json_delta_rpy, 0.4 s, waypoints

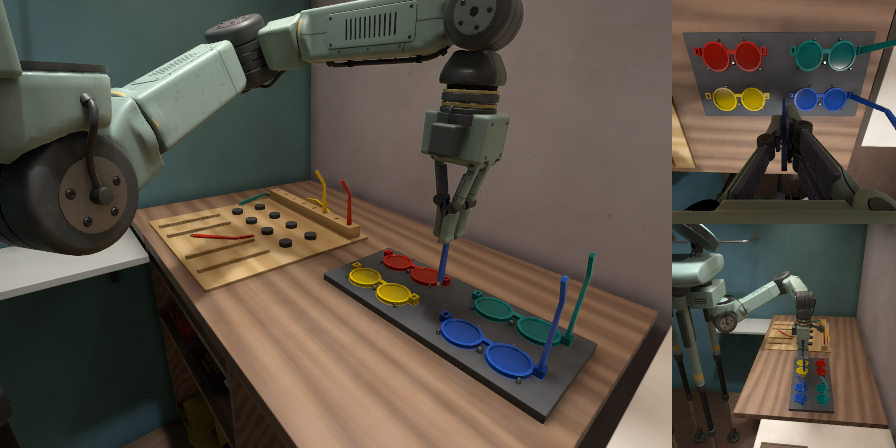R 617 -190 960, 0 1 -100, -5 -100 -1, 4. Base. Camera 207 -403 1135, 64 67 -37, 73 -68 3

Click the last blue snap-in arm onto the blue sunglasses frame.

{"arm": {"position": {"x": -0.5, "y": -5.9, "z": -19.8}, "rotation": {"roll": -0.4, "pitch": -0.1, "yaw": 0.0}, "grip": 0.00}}
